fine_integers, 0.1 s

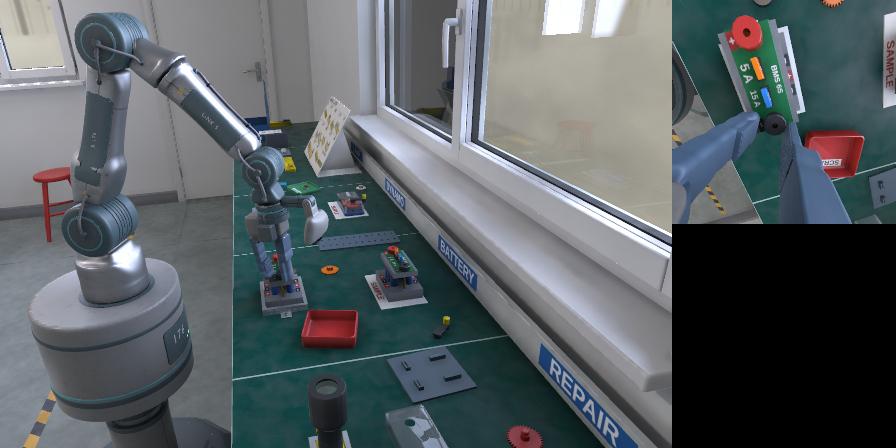R 455 -54 96, 9 -3 -100, 95 -30 9, 31. Base. Camera 647 -1026 629, -7 92 -39, 100 5 -5
45483,-5442,9573,24749,18052,844,3146,0,0,0

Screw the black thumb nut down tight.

46137,-4750,9556,19237,24060,1123,3146,8,-20,-1
